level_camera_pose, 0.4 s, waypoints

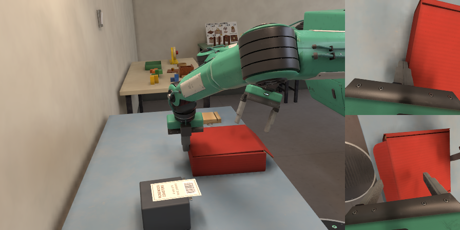R 241 379 966, -36 92 -18, -93 -37 -3, 96. L 17 438 945, 0 97 25, 100 -1 4, 0. Base. Camera 492, -2 32 95, 100 6 0
R560595491464592482407463497096 L504609486500597525600499504000 B500500500

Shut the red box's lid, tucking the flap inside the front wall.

R565603489446582481417445497110 L504609486500597525600499504005
